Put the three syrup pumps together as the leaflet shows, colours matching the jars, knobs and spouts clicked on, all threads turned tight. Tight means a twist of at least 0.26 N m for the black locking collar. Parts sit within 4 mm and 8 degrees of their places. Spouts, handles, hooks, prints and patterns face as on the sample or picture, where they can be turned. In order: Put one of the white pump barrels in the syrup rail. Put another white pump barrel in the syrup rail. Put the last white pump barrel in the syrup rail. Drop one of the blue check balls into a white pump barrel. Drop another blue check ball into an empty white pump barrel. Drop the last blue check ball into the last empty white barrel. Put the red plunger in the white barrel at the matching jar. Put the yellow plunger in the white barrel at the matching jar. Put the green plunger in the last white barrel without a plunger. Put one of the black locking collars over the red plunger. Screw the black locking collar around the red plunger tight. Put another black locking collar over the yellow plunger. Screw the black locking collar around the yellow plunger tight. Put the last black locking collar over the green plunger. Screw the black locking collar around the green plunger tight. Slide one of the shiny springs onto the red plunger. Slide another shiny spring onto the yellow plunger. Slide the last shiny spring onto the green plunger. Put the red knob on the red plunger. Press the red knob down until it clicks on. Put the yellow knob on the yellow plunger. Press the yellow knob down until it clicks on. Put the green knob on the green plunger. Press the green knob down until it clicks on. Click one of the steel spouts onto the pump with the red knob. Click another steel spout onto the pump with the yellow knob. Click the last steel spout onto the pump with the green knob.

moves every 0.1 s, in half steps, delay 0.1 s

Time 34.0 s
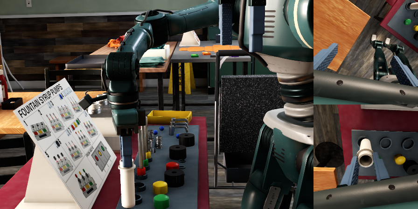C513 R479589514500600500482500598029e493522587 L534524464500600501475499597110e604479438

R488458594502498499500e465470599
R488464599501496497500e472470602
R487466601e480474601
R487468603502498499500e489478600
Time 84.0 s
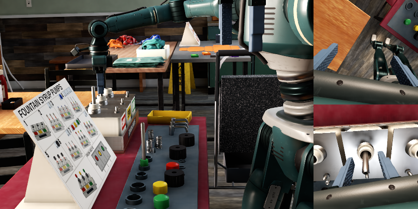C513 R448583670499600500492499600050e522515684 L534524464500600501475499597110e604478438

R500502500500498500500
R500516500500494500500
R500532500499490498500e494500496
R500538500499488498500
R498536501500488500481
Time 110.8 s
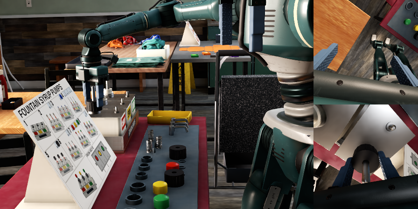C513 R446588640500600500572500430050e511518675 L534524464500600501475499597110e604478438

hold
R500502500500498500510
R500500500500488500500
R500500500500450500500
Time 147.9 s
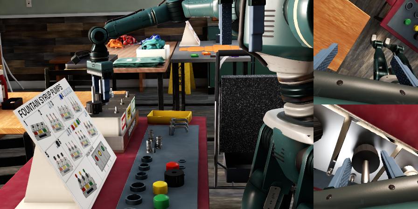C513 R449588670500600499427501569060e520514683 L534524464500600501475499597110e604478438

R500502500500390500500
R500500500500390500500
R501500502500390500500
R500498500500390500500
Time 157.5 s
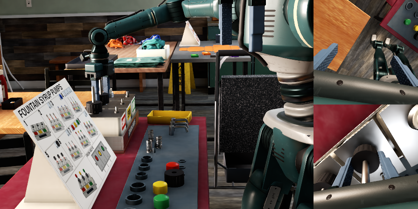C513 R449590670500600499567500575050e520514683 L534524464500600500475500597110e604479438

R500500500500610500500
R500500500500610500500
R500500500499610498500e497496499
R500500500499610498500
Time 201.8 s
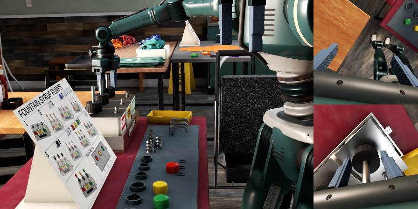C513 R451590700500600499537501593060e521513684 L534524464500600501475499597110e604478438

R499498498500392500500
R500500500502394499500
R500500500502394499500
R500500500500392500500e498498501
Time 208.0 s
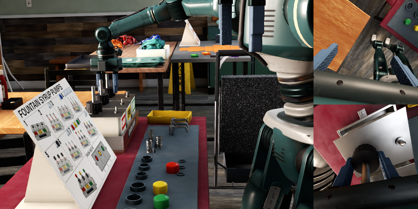C513 R451590700500600499600500494049e521513683 L534524464500600501475499597110e604479438

R499500503503388501500
R499500503501390502500e499496503
R499500503501398502511
R498500501501436502500
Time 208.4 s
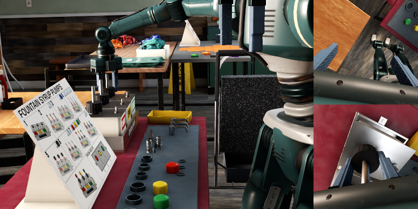C513 R451590700501600499572500569049e521512683 L534524464500600501475499597110e604479438

hold
R498500501501496502500
R498496501500502500500
R498474505500516500500
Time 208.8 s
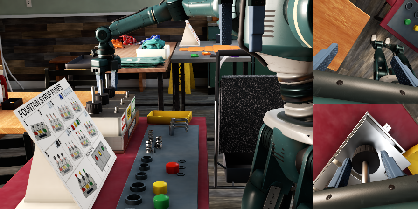C513 R451590700500600499566500576060e521513683 L534524464500600501475499597110e604479438

R497452510500536500466
R498464507500568500500
R501488502500588500500
R500500500500560500500
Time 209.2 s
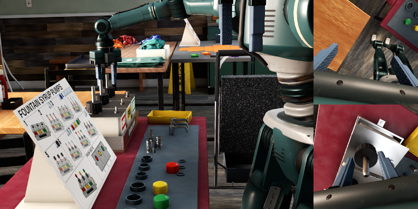C513 R451583702500600500592500538040e522511684 L534524464500600501475499597110e604479438

hold
hold
R500500500500500500500
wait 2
R500500500500478500500
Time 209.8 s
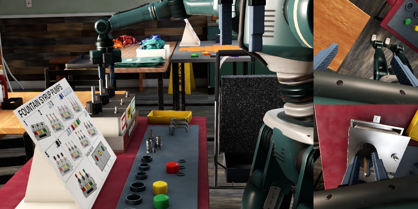C513 R451583702500600500595500530026e522511684 L534524464500600501475500597110e604479438

R500500500500458500481
R500500500500468500500
hold
hold
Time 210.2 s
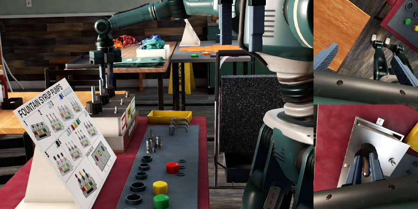C513 R450583702500600499587500549011e522511684 L534524464500600501475499597110e604479438

R500500500500498500500
R500500500500490500500
R500500500500482500500
R500500500500486500490
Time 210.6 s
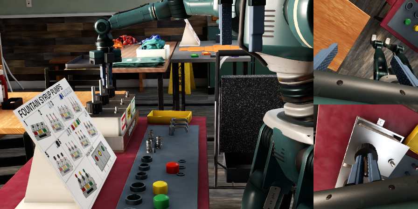C513 R450583702500600499585501553011e522512684 L534524464500600501475499597110e604479438

R500500500500494500540
R500500500500498500540
R500500500500500500540
R500500500500500500540
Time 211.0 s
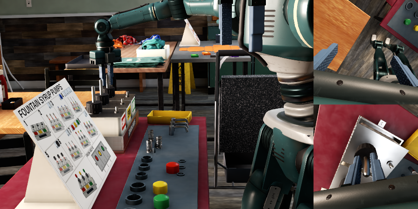C513 R450583702500600499582501558029e522512684 L534524464500600501475499597110e604479438

hold
hold
hold
hold
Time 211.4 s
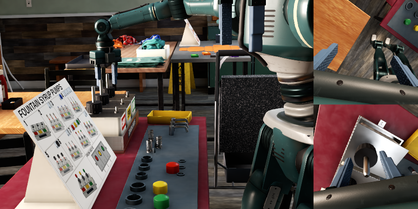C513 R450583702500600499582501558064e522512684 L534524464500600501475499597110e604479438

R502504499500498500500
R502524495500484500500e496500500
R503542490500466500495e490502497
R502532493500444500500
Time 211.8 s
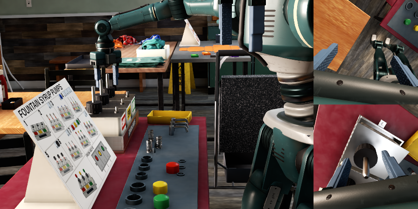C513 R451587701500600499576501564063e521512684 L534524464500600500475500597110e604479438

R499510498500428500500
R500500500500422500500
R502500499502422499500
R500500500500420500500
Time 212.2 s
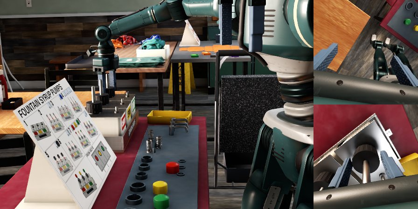C513 R451590700500600499533501595059e521513684 L534524464500600501475499597110e604479438

R500500500500426500500
R500500500500454500500
R500500500
hold
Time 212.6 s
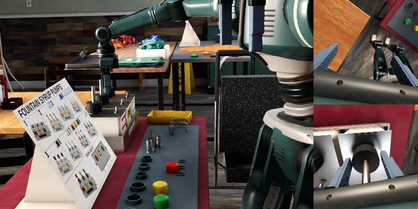C513 R451590700500600499490501599059e521513684 L534524464500600501475499597110e604479438

R499500498500500500487
hold
hold
hold
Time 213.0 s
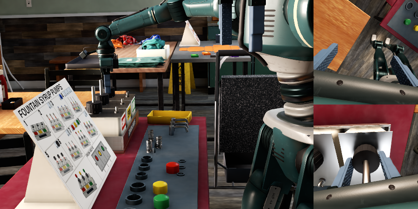C513 R451590700500600499490501599050e521513684 L534524464500600500475500597110e604479438

R500500500500508500500
R500500500500548500494
R500500500500588500500e498494501
R500500500500606500500
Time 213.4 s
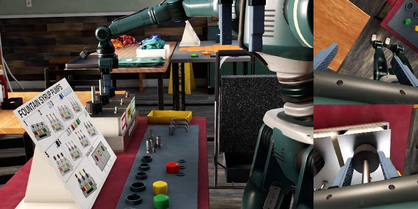C513 R451590700500600499514501599050e521513684 L534524464500600501475500597110e604479438

R500500500500610500500
R500500500498616501500
R500500500500608500500
R498500501500570500500
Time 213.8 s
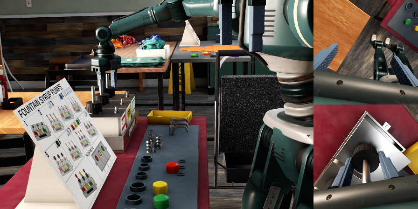C513 R451590700500600500580500559051e521513684 L534524464500600501475499597110e604479438

hold
R499500498
hold
R499500498500514500500
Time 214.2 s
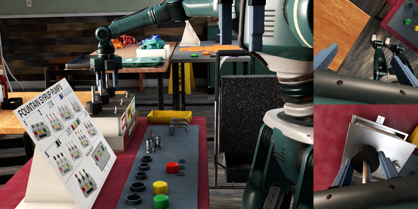C513 R451590700500600500590500544050e521513684 L534524464500600500475500597110e604479438

R499500498500552500500e500494500
R499500498500584500500
R498500501500564500500
R498500501500528500500
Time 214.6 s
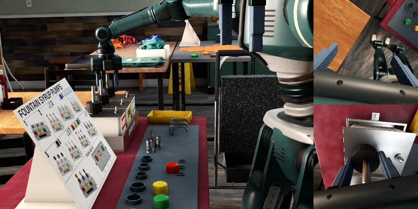C513 R451590700500600500600500509050e521512684 L534524464500600501475500597110e604479438

hold
R499500498
hold
R499500498500504500500
R499500498500496500500
R499500498500490500500
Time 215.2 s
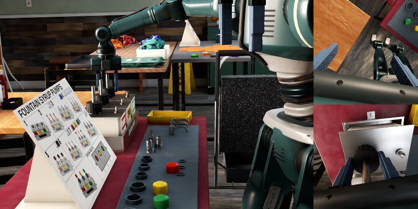C513 R451590700500600500600500505050e521512684 L534524464500600500475500597110e604479438

R499500498500488500500
hold
hold
R499500498500520500500
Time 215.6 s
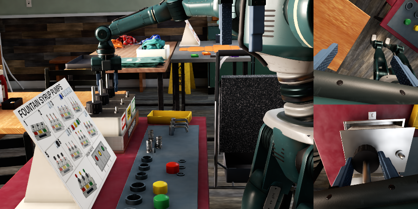C513 R451590700500600500600500510050e521513684 L534524464500600500475500597110e604479438

R499500498500540500510
R499500498498532501500
hold
hold
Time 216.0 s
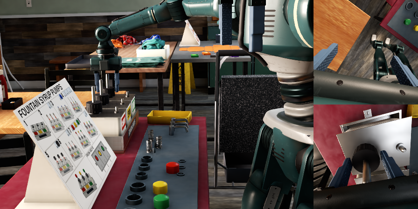C513 R451590700500600499600500490060e521513684 L534524464500600501475499597110e604479438

R501498502
R500482500
R500460500
R500432500e514476510 Le498500501
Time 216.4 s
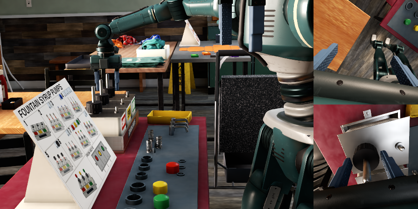C513 R451585700500600499600500490060e522512684 L534524464500600501475499597110e604479438

R504410499502498499500
R516414481500488500500
R535436463500476500473
R552478446500470500500
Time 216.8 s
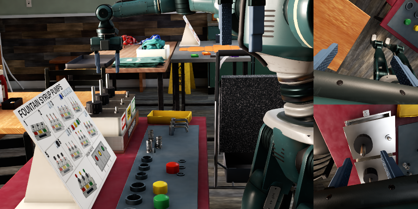C513 R455568696499600500600501500057e530508689 L534524464500600501475500597110e604479438

R564516431500466500500
R568538425499464498500
R566546426499464498500
R562552426500466500500
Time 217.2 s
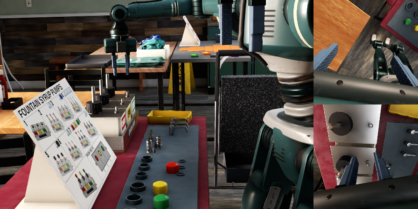C513 R469574681499600500597500526033e544513694 L534524464500600501475499597110e604479438

R561556424499466498500
R557556425499464498500
R554558426497464499500e515508501
R549562426497466499500e504506500
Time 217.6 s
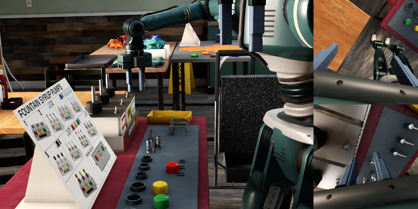C513 R483586665500600500586500551033e550515695 L534524464500600501475499597110e604479438

R541566427500466500500
R532572432500466500500
R524576440500468500500
R513564461500474500500
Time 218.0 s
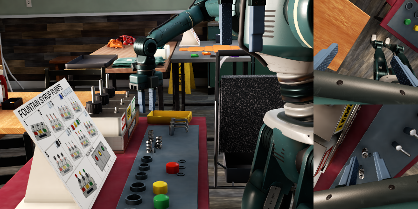C513 R490602650500600501571500571033e542514693 L534524464500600501475499597110e604479438

R504544482498484501500
R500522494498492501500
hold
hold
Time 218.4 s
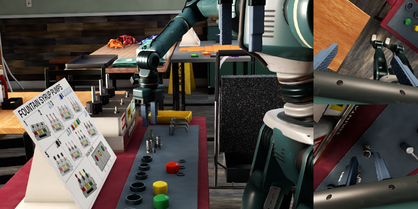C513 R491608647499600500564500576033e538514692 L534524464500600500475500597110e604479438

hold
R501510502
R503520503
R503530501499500498500
R500536500
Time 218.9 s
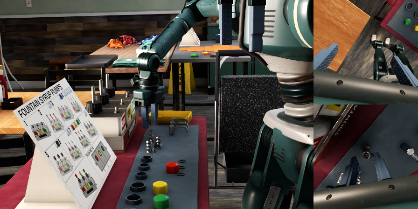C513 R491611648500600500565500576033e536514691 L534524464500600501475499597110e604479438

R500534500e479508491
R500524500500500500467e486508492
R500512500e496506495
R500504500
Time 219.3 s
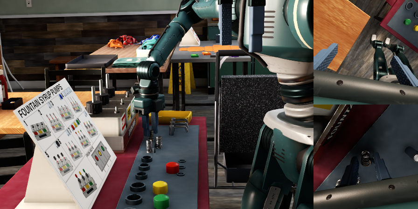C513 R491618648501600500565500576022e532515690 L534524464500600501475499597110e604479438

hold
hold
hold
R500488500
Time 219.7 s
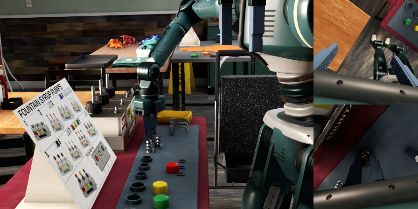C513 R491618648500600499565500576017e533516690 L534524464500600501475499597110e604479438

R500472500
R496456500500496500500
R491442499500490500500
R482426496500484500500
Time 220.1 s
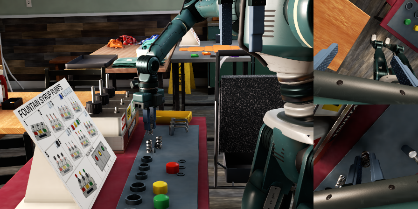C513 R491609648500600500562500579017e537514692 L534524464500600501475499597110e604479438

R468414495500480500500
R459412494502478499500
R453414494502476499500
R448416492499476498500
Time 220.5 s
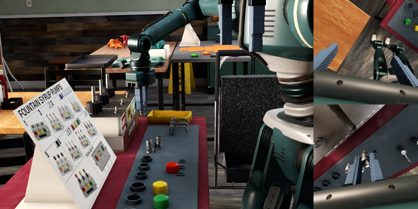C513 R482589647500600500548500588017e538513692 L534524464500600501475500597110e604479438

R443418491499476498500
R439422491500476500500
R434428490500478500500
R427436489500478500500e444480472
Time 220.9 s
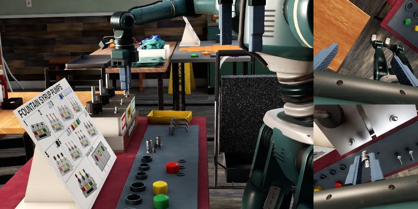C513 R469572644501600500531500595017e529510688 L534524464500600500475500597110e604479438

R421444489500476500500e441476467
R415460489501476502500e436478460
R417476489501480502500
R436496490500484500500
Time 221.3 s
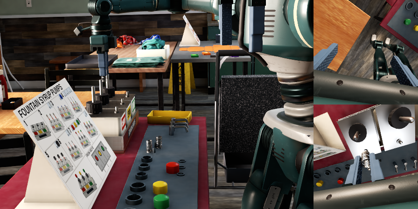C513 R451562641501600500514500599017e516506680 L534524464500600501475499597110e604479438

R462512495500490500500
R482512498501496502500
hold
hold
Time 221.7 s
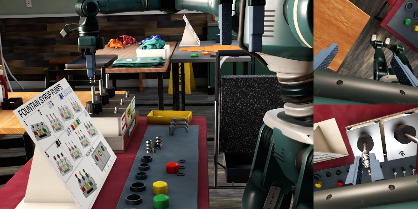C513 R446564640501600500509500600017e512506676 L534524464500600500475500597110e604479438

hold
R500510500
R502522499500498500500
R502530499
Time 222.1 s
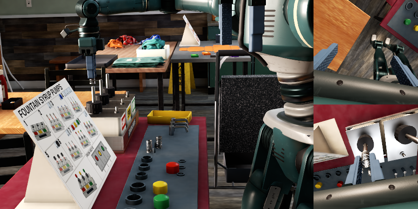C513 R446566640501600500509500600017e512507676 L534524464500600501475499597110e604479438

R500536500
R500548500
R502558499
R500546500
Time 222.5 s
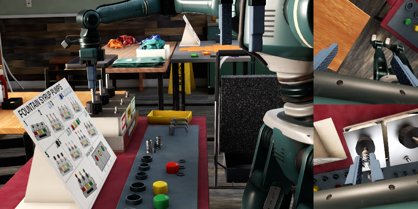C513 R446577640501600500509500600017e511510676 L534524464500600501475499597110e604479438

R500528500
R500512500
hold
hold
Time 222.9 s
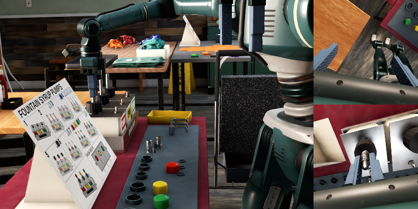C513 R446580640501600500509500600017e511511676 L534524464500600501475499597110e604479438

hold
hold
hold
R500502500
hold
hold
R500502500500500500512
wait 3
R500490500
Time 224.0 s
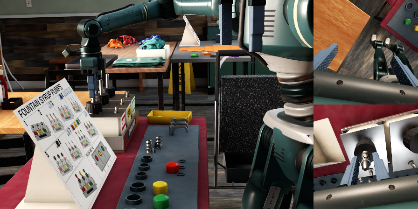C513 R446581640501600500509500600029e511511676 L534524464500600501475499597110e604479438

R500472500
R507448497e508478505
R520426490
R543442477500500500504
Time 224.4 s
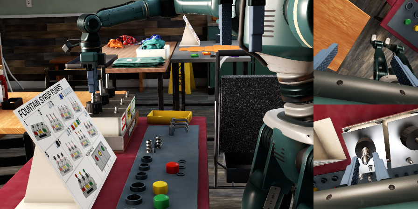C513 R447572640501600500509500600029e513507677 L534524464500600501475499597110e604479438

R570488465
R583532458
R583554458
R578566462
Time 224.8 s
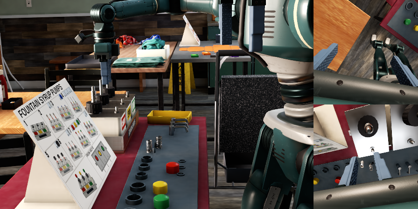C513 R463572632500600500509500600033e519509682 L534524464500600501475500597110e604479438

R574572464
R570574465
R568578466
R563580468e492514495
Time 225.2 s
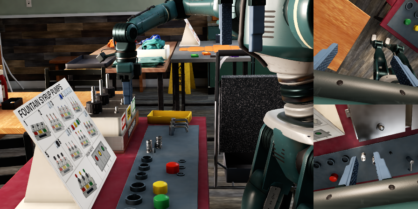C513 R479588625500600500509500600033e521513684 L534524464500600501475499597110e604479438

R557584470e483514489
R544576479
R526558488
R511534494
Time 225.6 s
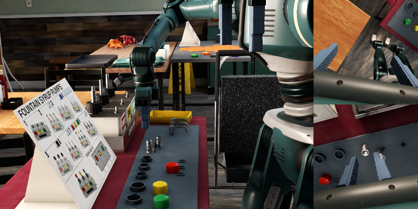C513 R490605620501600500509500600033e517517681 L534524464500600501475499597110e604479438

R504514499
hold
hold
hold
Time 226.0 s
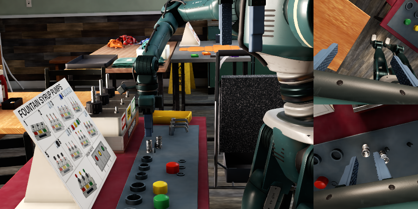C513 R491608619501600500509500600033e517518680 L534524464500600501475499597110e604479438

R498508501
R497520499499500503500
R497532499
R498538501
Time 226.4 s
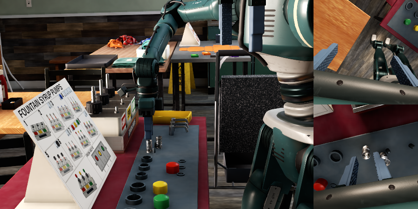C513 R490612619500600499509501600033e516519679 L534524464500600501475499597110e604479438

R500534500
R500524500500500500467
R500512500
R500504500
